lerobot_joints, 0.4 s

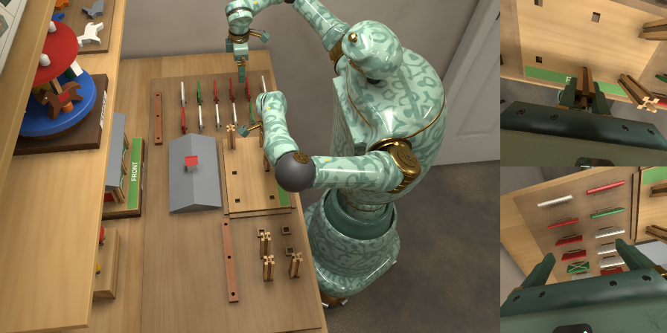R joints 130 62 -101 113 -114 121 -171, 444 -304 197, 0 0 -100, 0 100 0, 110. L joints 124 16 -104 115 134 -90 120, 387 21 117, 1 1 -100, -1 -100 -1, 25. Torso joints 260. Base. Camera 540 874 1193, -7 -60 -80, -99 11 0
{"right_j1.pos": 130.1, "right_j2.pos": 62.5, "right_j3.pos": -101.4, "right_j4.pos": 112.8, "right_j5.pos": -113.9, "right_j6.pos": 121.3, "right_j7.pos": -171.4, "right_grip.pos": 100, "left_j1.pos": 124.0, "left_j2.pos": 16.3, "left_j3.pos": -103.7, "left_j4.pos": 114.8, "left_j5.pos": 133.6, "left_j6.pos": -89.8, "left_j7.pos": 119.9, "left_grip.pos": 23, "t1.pos": 260.1, "forward.pos": 0.0, "left.pos": 0.0, "turn_left.pos": 0.0}

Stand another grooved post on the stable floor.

{"right_j1.pos": 130.1, "right_j2.pos": 62.5, "right_j3.pos": -101.4, "right_j4.pos": 112.8, "right_j5.pos": -113.9, "right_j6.pos": 121.3, "right_j7.pos": -171.4, "right_grip.pos": 100, "left_j1.pos": 123.0, "left_j2.pos": 16.2, "left_j3.pos": -104.3, "left_j4.pos": 115.1, "left_j5.pos": 132.0, "left_j6.pos": -89.1, "left_j7.pos": 120.1, "left_grip.pos": 14, "t1.pos": 260.1, "forward.pos": 0.0, "left.pos": 0.0, "turn_left.pos": 0.0}
